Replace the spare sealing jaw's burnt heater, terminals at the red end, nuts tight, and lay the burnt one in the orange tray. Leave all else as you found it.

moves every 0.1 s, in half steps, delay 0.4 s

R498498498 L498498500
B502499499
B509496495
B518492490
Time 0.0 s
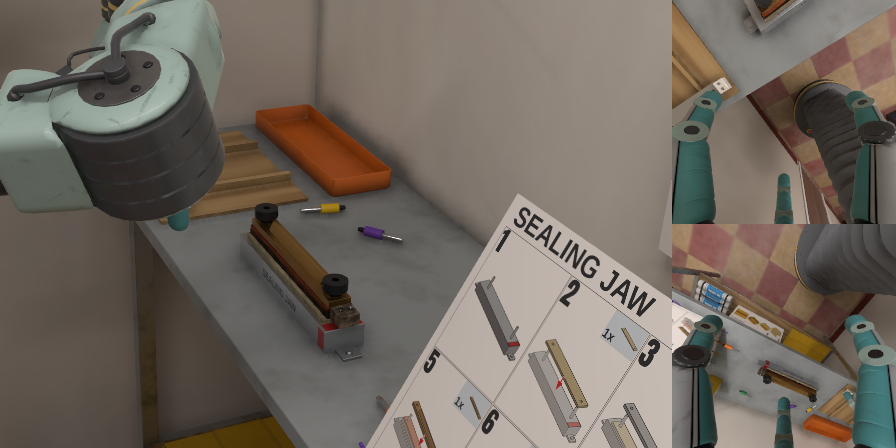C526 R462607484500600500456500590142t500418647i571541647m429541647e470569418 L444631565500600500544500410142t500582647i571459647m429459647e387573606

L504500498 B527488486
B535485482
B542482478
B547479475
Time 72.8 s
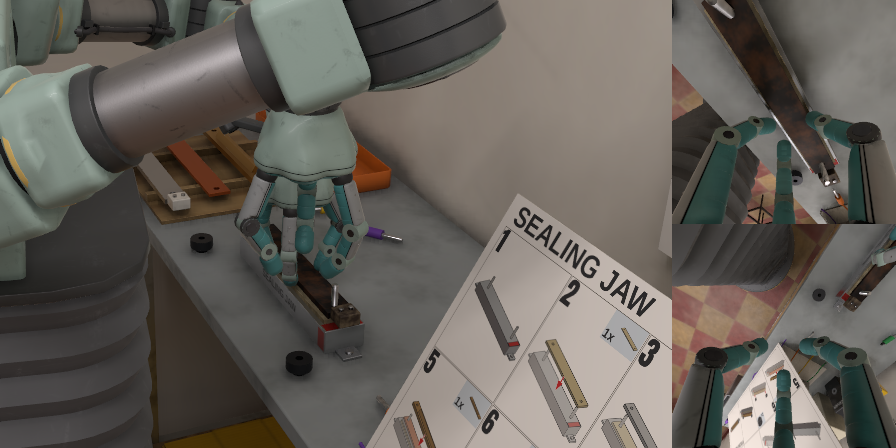C526 R498623481500600500588500547041t500471646i525514646m475514647e513545415 L494659541500600500590500544033t500537647i516491647m484491647e460603602

Li495503500m505503500
Li496503500m504503500
Lt500494499i494503497m506504497
Lt500480494i479511484m521512484
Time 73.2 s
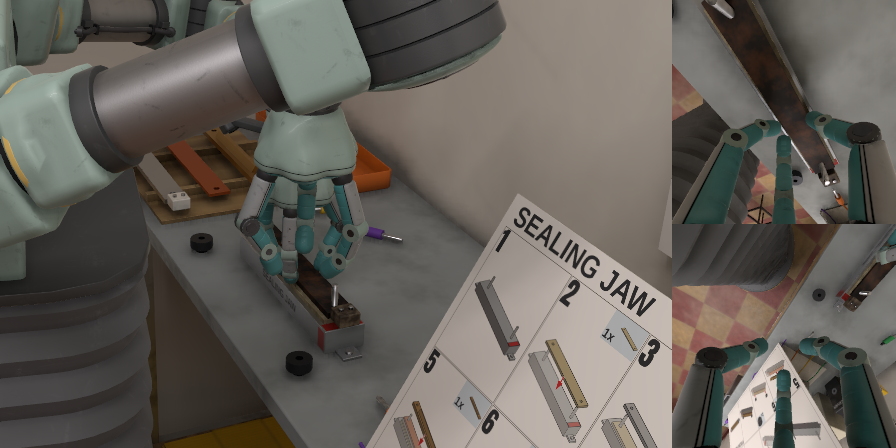C526 R498623481500600500588500547041t500471646i525514646m475514647e513545415 L494659541500600500590500544024t500537647i510494647m490494647e460603602

Lt500466485i466519466m534519466
Lt500462478i460522452m540523451
hold
Lm539523452
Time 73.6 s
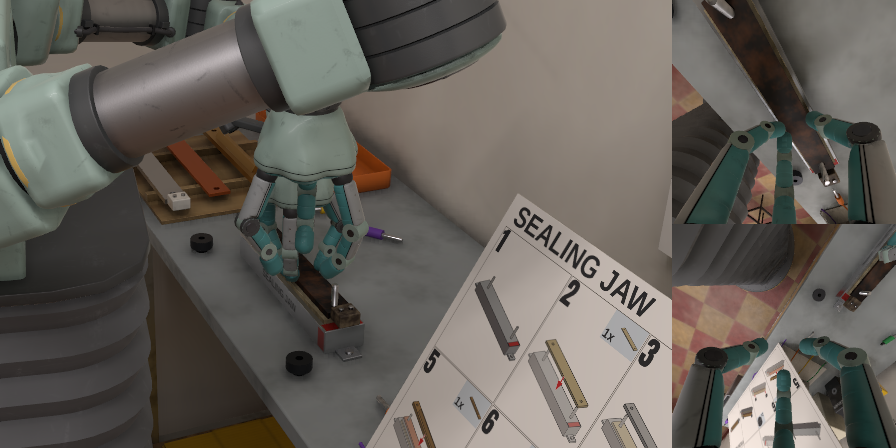C526 R498623481500600500588500547041t500471646i525514646m475514647e513545415 L494659541500600500590500544018t500536647i507497647m494497648e460603602

hold
Li461523453
Lt500463479
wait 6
L498496498
L498494498
L498492498
L500490498
L500488498
L498486498
L498484498
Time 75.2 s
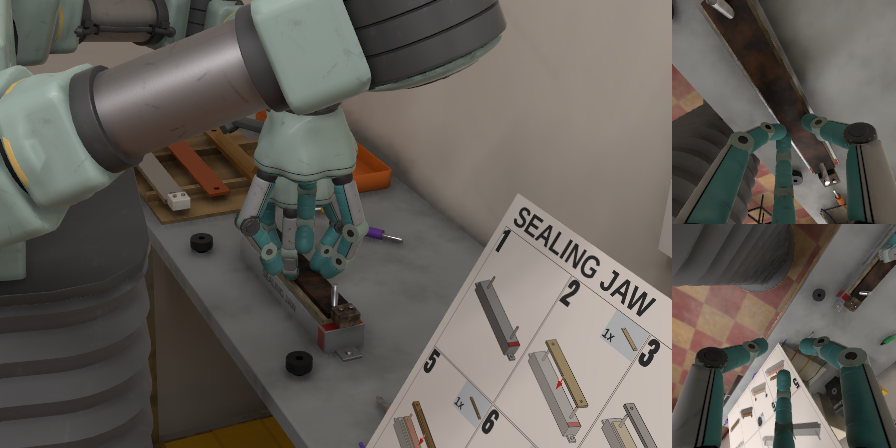C526 R498623481500600500588500547041t500471646i525514646m475514647e513545415 L494659541500600500590501544012t500531646i504497646m495497646e460603602

L498482500
L498482498
L498484498
L500484498
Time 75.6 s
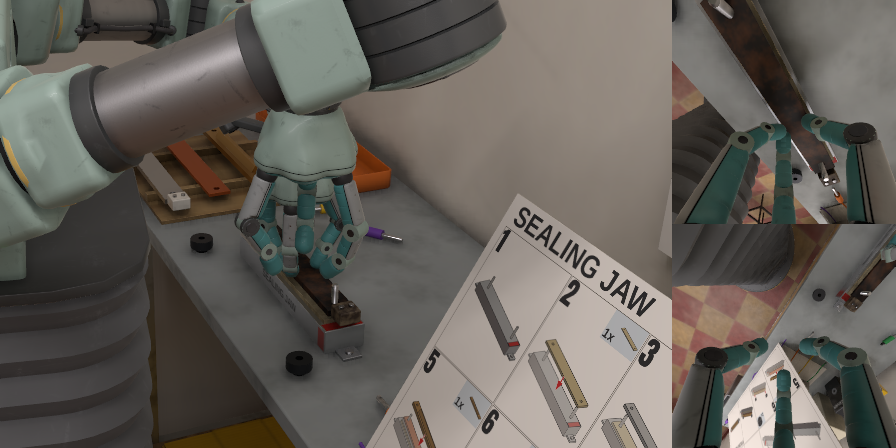C526 R498623481500600500588500547041t500471646i525514646m475514647e513545415 L494658541500600500590501544012t500531646i504497646m495497646e460602602

L500484498
hold
L498490498
hold
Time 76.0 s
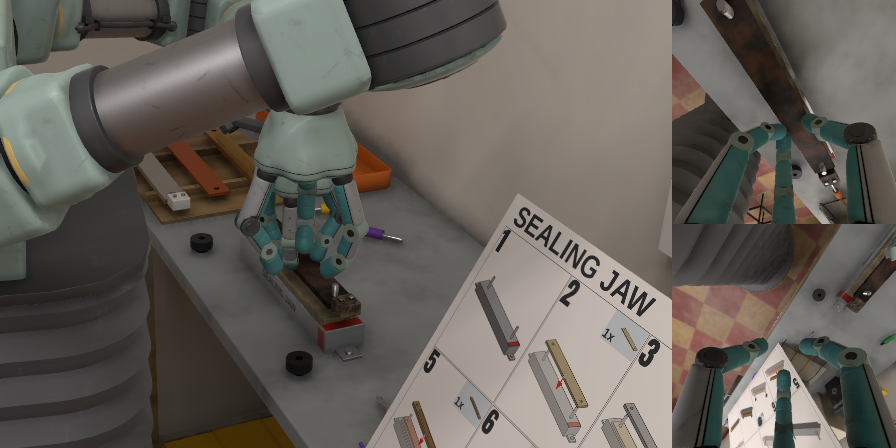C526 R498623481500600500588500547041t500471646i525514646m475514647e513545415 L494656541500600500590501544012t500531646i504497646m495497646e461601602

hold
hold
L498490498502498498500
L498484498
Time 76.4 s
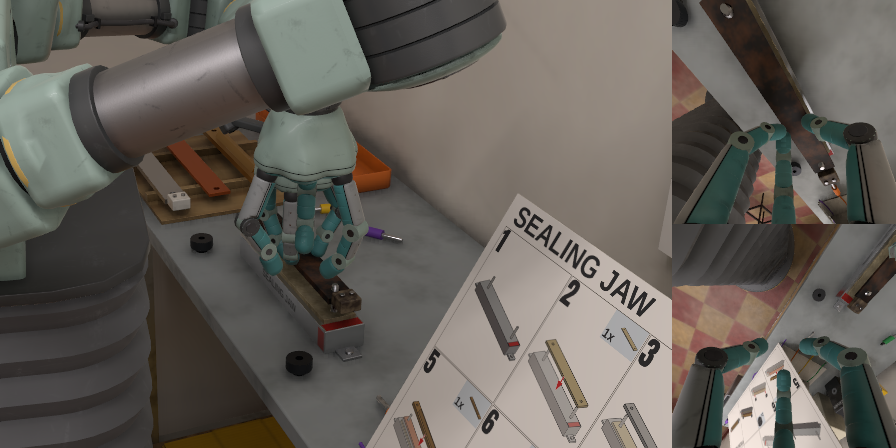C526 R498623481500600500588500547041t500471646i525514646m475514647e513545415 L494654541500600500590500544012t500531646i504497646m495497646e461600602

L498476498
L498474498
L498474498
L498476498
hold
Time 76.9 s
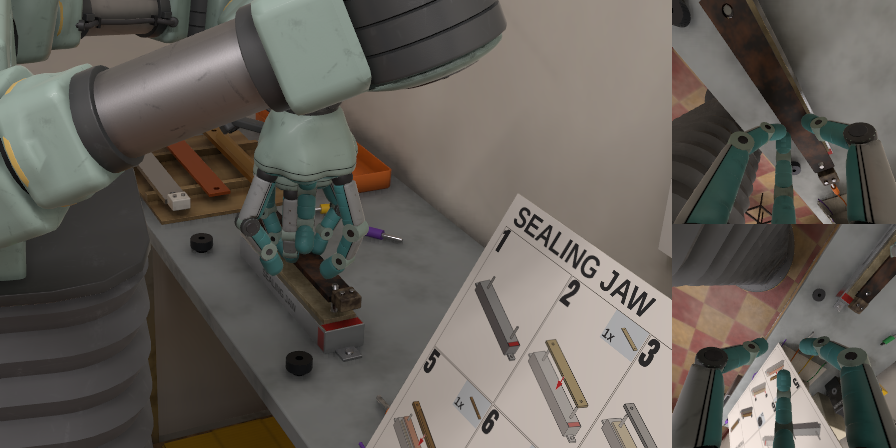C526 R498623481500600500588500547041t500471646i525514646m475514647e513545415 L494653541500600500590500544012t500531646i504497646m495497646e461599602

L498490498
hold
hold
L499496512
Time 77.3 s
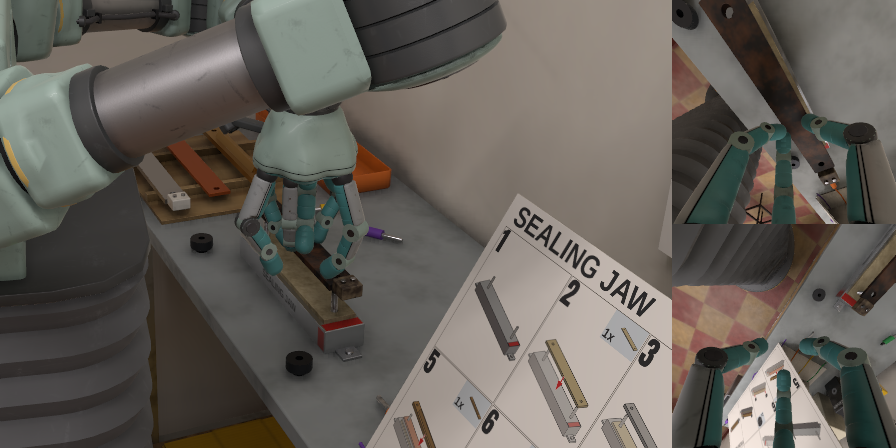C526 R498623481500600500588500547041t500471646i525514646m475514647e513545415 L494649541500600500590499545012t500531646i504497646m495497646e461596602

L500496532500500500500
L499494566
L501494597
L502492625
L502492641
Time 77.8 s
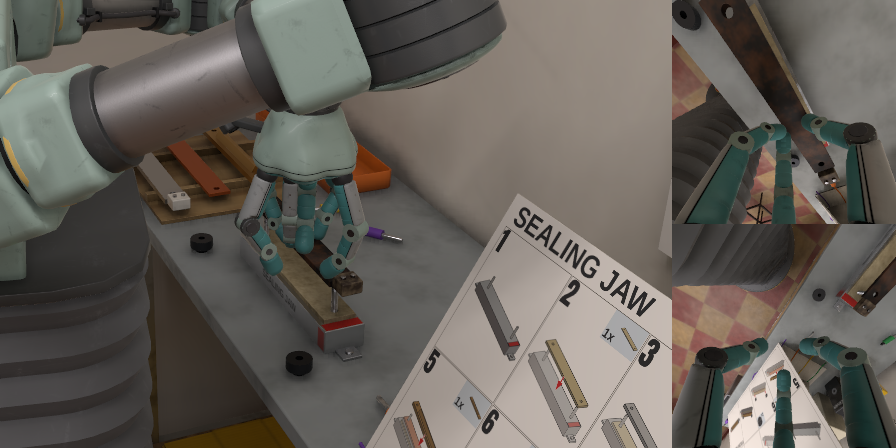C526 R498623481500600500588500547041t500471646i525514646m475514647e513545415 L494649541500600500590499545012t500531646i504497646m495497646e461596602

L500492647
L501492649500500500500
L503492649
L503492649
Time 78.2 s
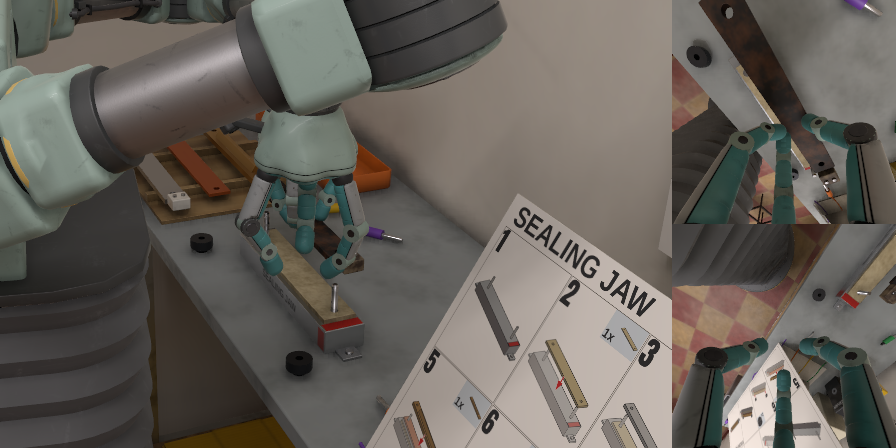C526 R498623481500600500588500547041t500471646i525514646m475514647e513545415 L495648556500600500589500545012t500531646i504497646m495497646e450594610

L502492647
L502494647
L502496645
L502502643
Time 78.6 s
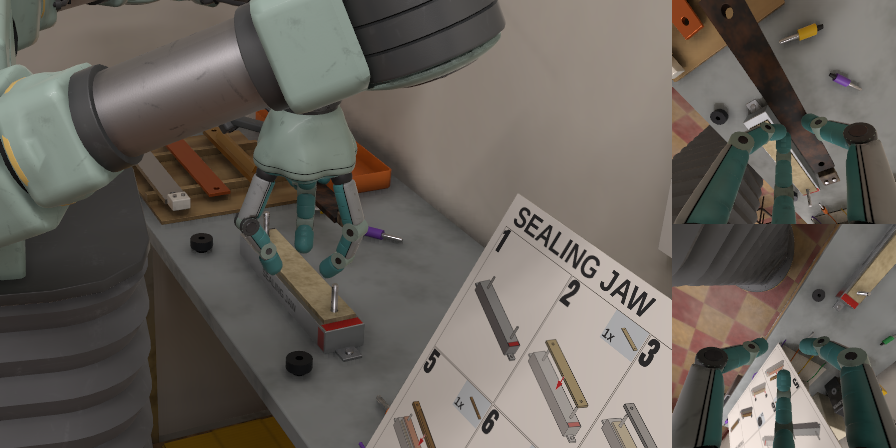C526 R498623481500600500588500547041t500471646i525514646m475514647e513545415 L495648582500600499589501545012t500531646i504497646m495497646e434590618

L502508641
L501512637500502500500
L503516633
L502520625
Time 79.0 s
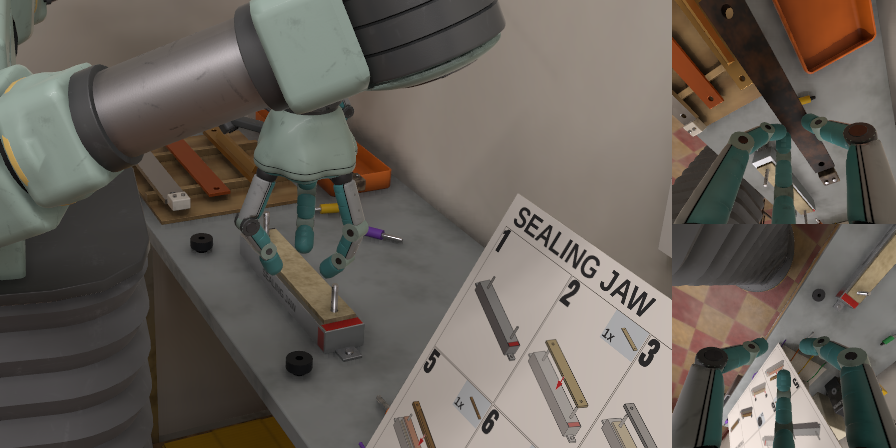C526 R498623481500600500588500547041t500471646i525514646m475514647e513545415 L496647609500600499589501545012t500531646i504497646m495497646e427588620

L502520610
L502518590
L501512562
L500506538
